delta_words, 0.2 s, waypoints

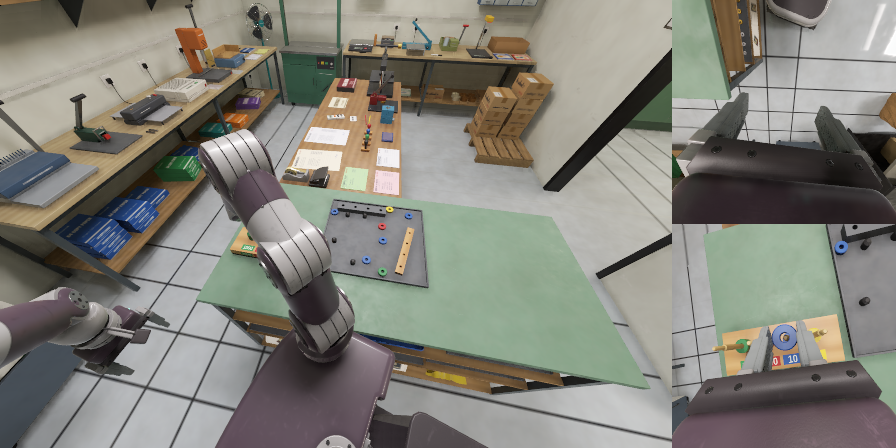R -230 609 540, 11 82 56, 98 0 -20, 35. L -451 590 120, 0 100 0, -32 0 -95, 94. Base. Head -65 50. Camera 802, 0 77 64, 100 0 0

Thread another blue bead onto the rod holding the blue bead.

R right 1 tipaway 0 close 34 L right 0 B500500500
